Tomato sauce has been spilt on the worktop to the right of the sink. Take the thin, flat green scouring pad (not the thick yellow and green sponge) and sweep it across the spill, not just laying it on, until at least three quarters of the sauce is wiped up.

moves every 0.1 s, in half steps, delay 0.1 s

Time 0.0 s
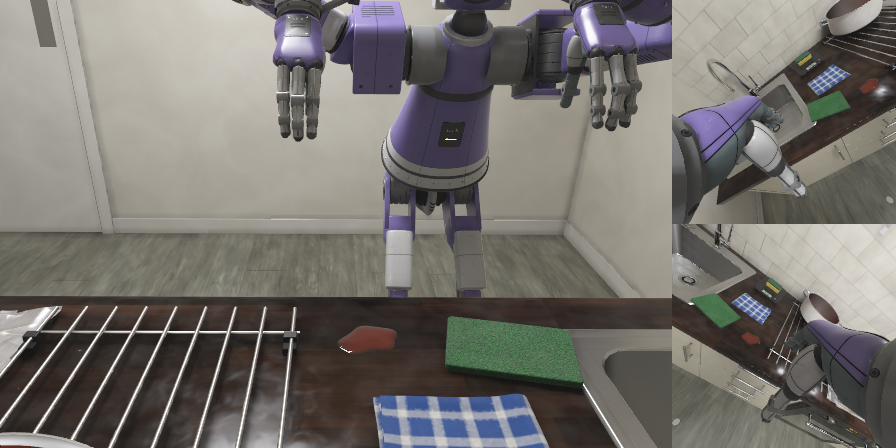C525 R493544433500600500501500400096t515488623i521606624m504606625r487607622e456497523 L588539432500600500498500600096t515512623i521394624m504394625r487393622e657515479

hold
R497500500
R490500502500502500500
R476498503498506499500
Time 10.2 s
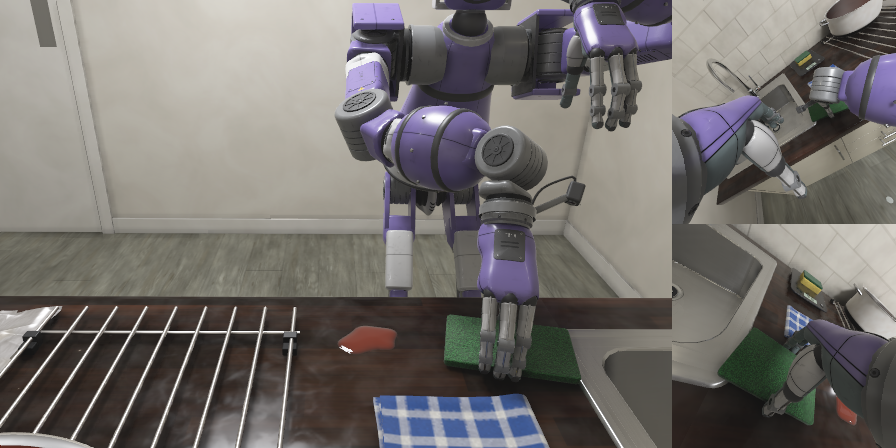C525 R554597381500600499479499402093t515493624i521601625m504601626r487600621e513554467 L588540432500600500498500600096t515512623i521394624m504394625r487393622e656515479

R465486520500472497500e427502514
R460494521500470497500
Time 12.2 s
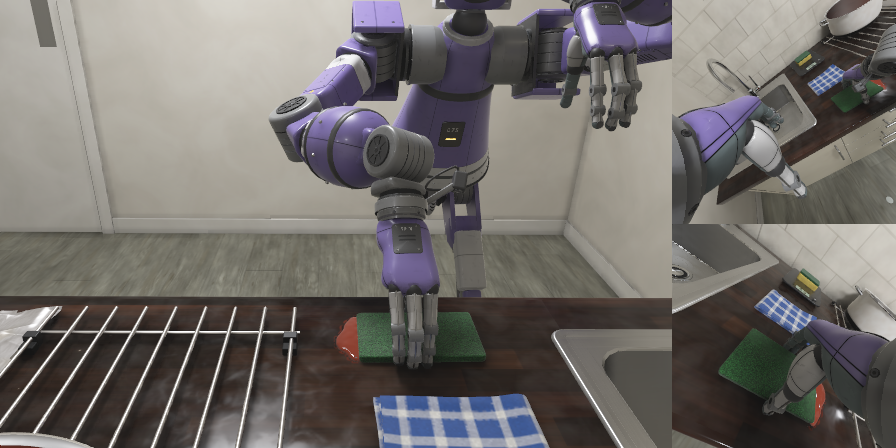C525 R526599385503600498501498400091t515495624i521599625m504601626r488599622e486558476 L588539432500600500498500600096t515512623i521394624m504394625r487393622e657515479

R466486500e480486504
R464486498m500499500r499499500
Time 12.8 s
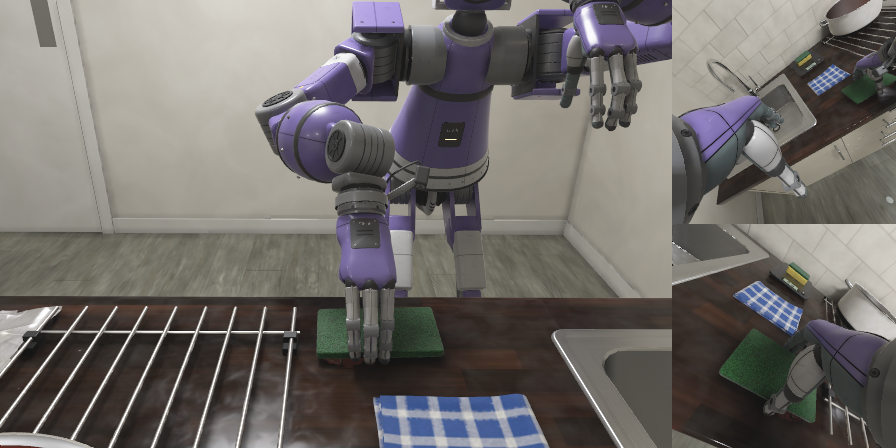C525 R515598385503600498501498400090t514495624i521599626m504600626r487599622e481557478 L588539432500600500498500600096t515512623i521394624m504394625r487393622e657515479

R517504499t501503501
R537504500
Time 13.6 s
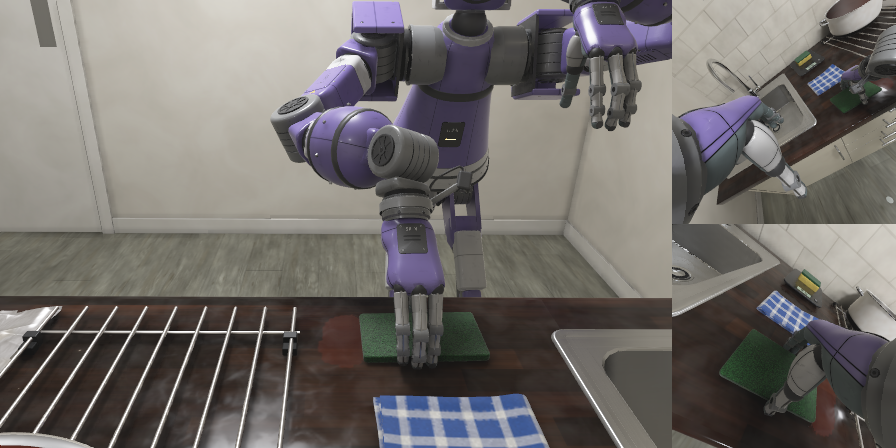C525 R532599385502600498501498400089t514495625i521599625m504600625r487598622e490559474 L588539432500600500498500600096t515512623i521394624m504394625r487393622e656515479

R554500502
R534500500501500498500
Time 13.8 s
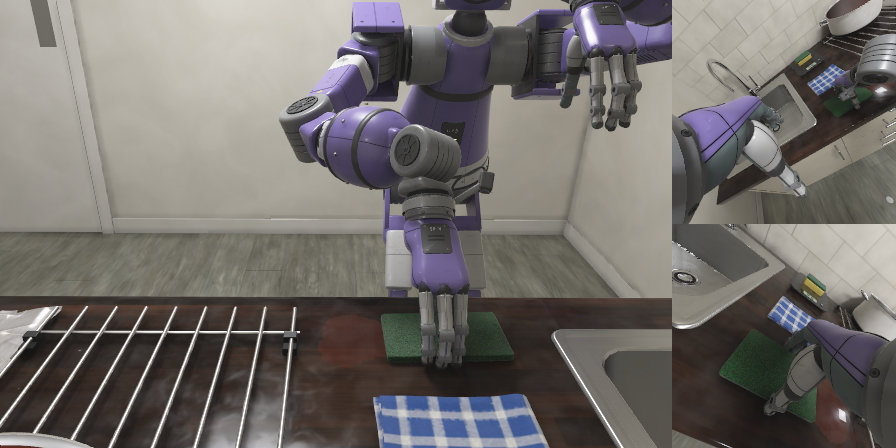C525 R538599385502600498501498400089t514495625i521599625m504600626r487598622e493558473 L588540432500600500498500600096t515512623i521394624m504394625r487393622e656515479

Rt503502500r500499500
hold
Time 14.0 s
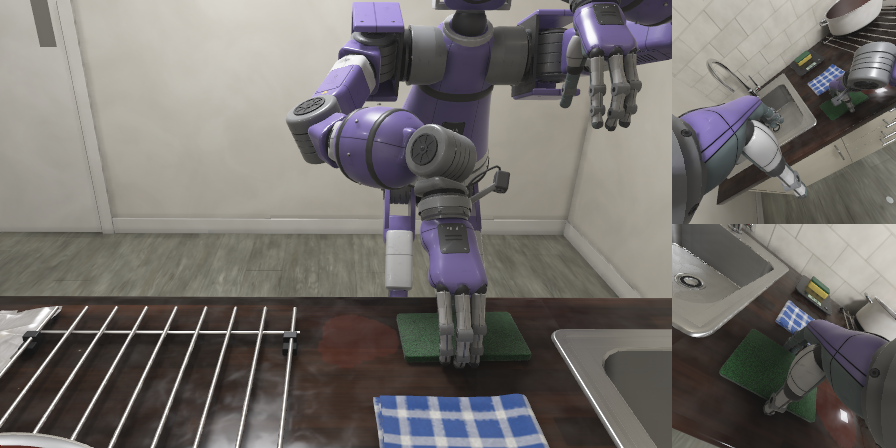C525 R543598386503600499501499400089t514496625i521599625m504600626r487598622e496558471 L588539432500600500498500600096t515512623i521394624m504394625r487393622e656515479

Rt501502500
hold
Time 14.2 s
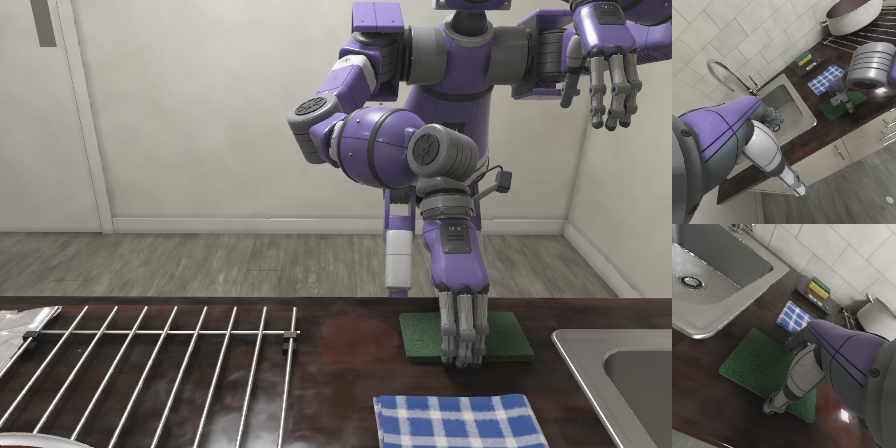C525 R543598386503600499501499400089t516496625i521599625m504600626r487598622e496558471 L588539432500600500498500600096t515512623i521394624m504394625r487393622e656515479

R500500500t500501500i500499500
R500498500t500499500i500501500m500501500r500501500
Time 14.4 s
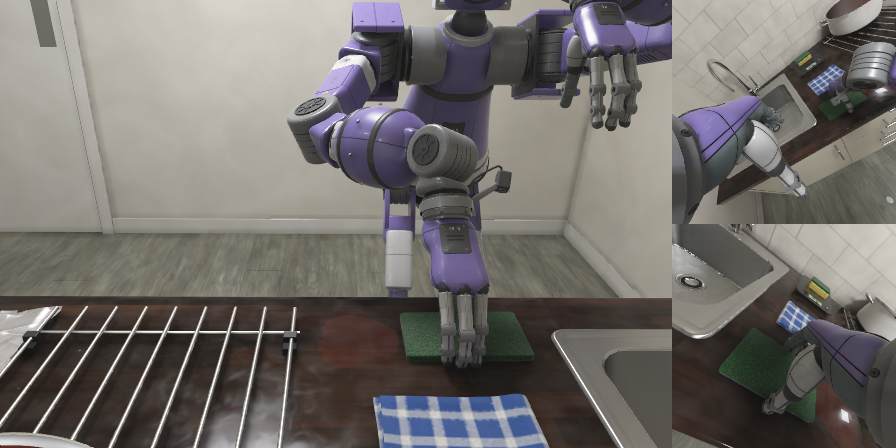C525 R543598386503600499501499400089t516496625i521599625m504600626r487598622e496558471 L588539432500600500498500600096t515512623i521394624m504394625r487393622e656515479

Rt500498500i500502500m500502500r500502500
R500496500t500498500i500503500m500503500r500503500
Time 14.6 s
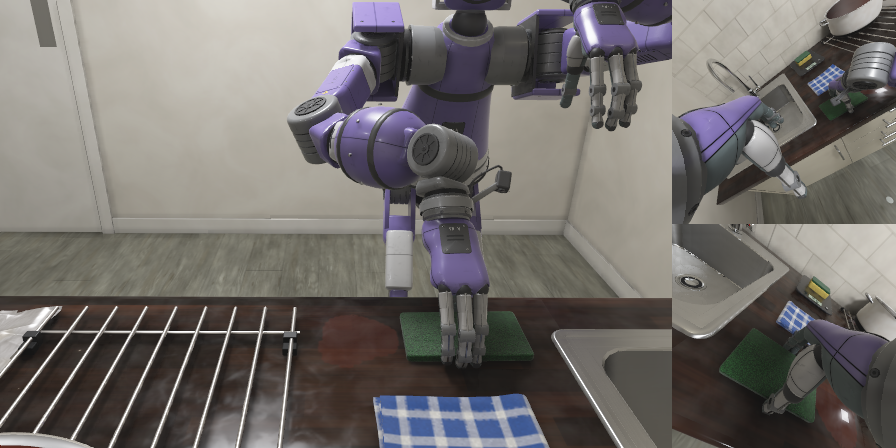C525 R543598386503600499501499400090t516495624i521599625m504601626r487598622e496558471 L588539432500600500498500600096t515512623i521394624m504394625r487393622e656515479

Rt500498500i500503500m500503500r500503500
R500492500t500494498i500506498m500507498r500508499
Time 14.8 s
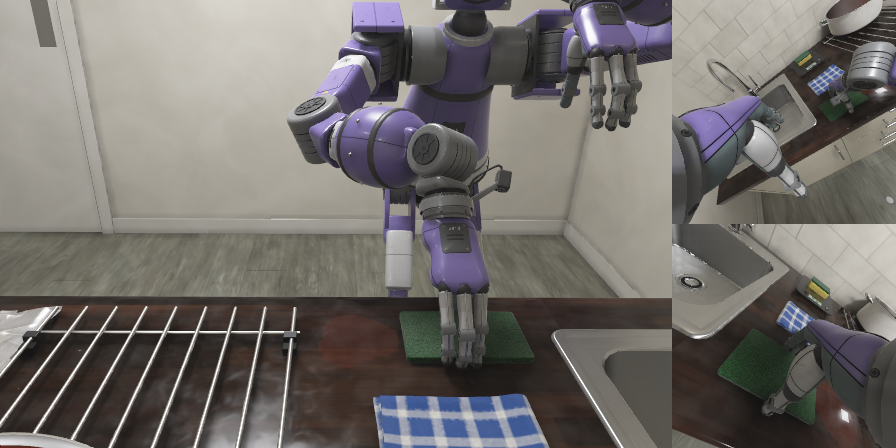C525 R543598386503600499501499400093t516494624i521601625m504602626r487600622e496558471 L588539432500600500498500600096t515512623i521394624m504394625r487393622e656515479

R497474500t499488495i500510495m500511495r500513496
R497448503t499488495i500510495m500509496
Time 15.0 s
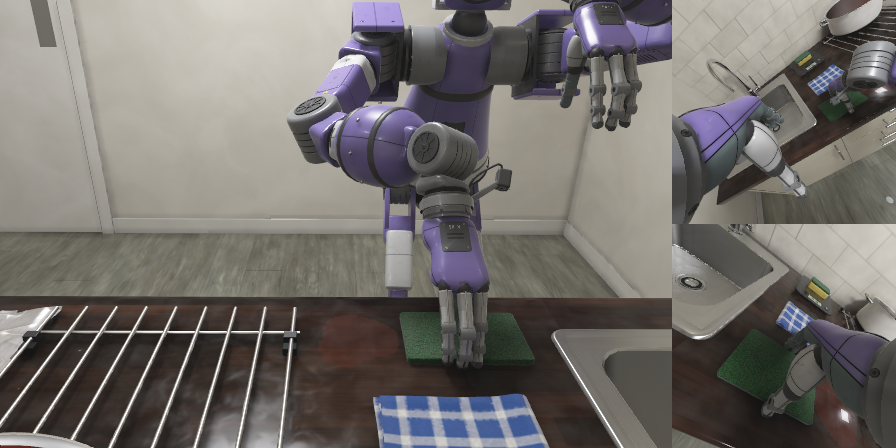C525 R543598386503600499501499400096t516492624i521604625m504605625r487603622e496558471 L588539432500600500498500600096t515512623i521394624m504394625r487393622e656515479

R494430510t499492496i500508495r500507497
R487422521
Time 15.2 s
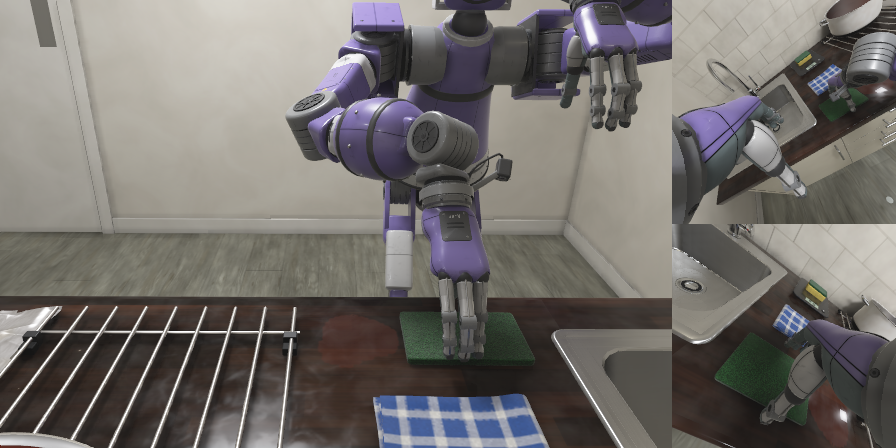C525 R542591386503600498501498400096t515482620i521609623m504613621r487613618e495554471 L588539432500600500498500600096t515512623i521394624m504394625r487393622e656515479

R475424539t501499500i500502498
R463430555t501500500e442472521
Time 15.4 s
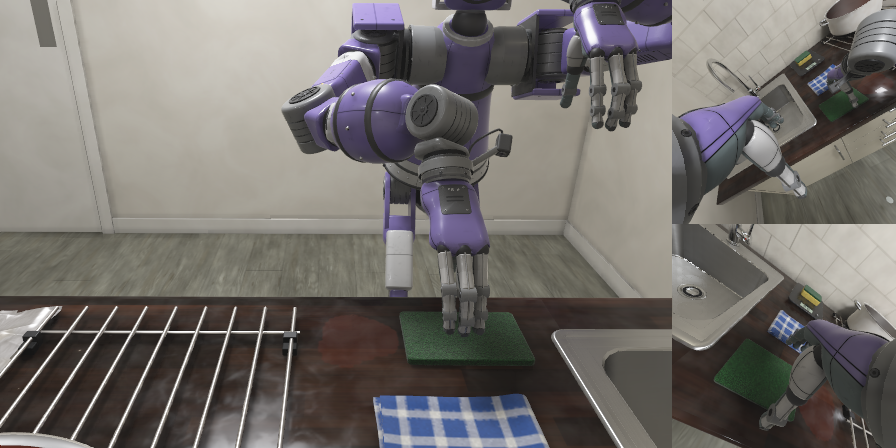C525 R540582389503600498501498400096t515481619i521612620m504614621r487614618e491551472 L588539432500600500498500600096t515512623i521394624m504394625r487393622e656515479

R458436564t500500499
R459440565t499500500
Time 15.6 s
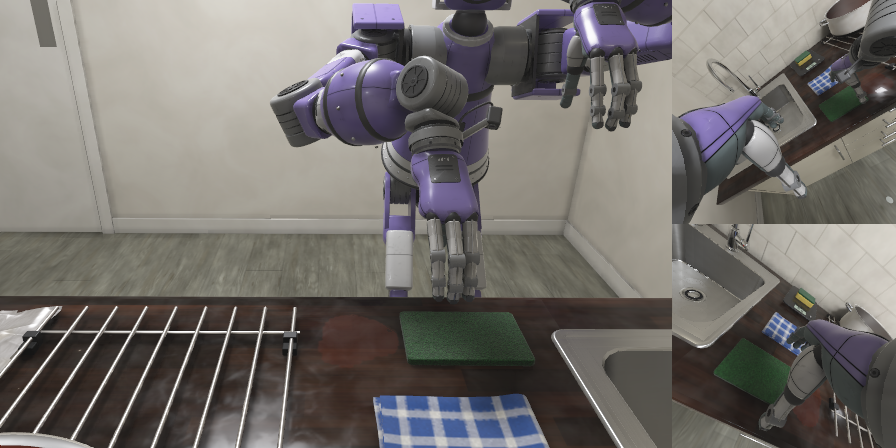C525 R536575395503600498501498400096t516481619i521613620m504614621r487614618e484549475 L588539432500600500498500600096t515512623i521394624m504394625r487393622e657515479

R466454555t499500500
R475466539
